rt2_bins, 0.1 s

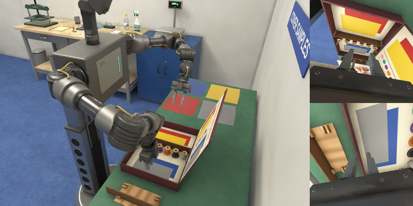R 410 -181 903, 1 0 -100, 3 100 0, 25. L 431 213 1034, -2 -53 -85, 100 -3 0, 40. Base. Camera 699 -841 1752, -30 77 -56, 93 37 0

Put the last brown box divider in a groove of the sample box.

0 127 113 128 128 128 128 197 128 128 128 128 128 128 163 128 128 128
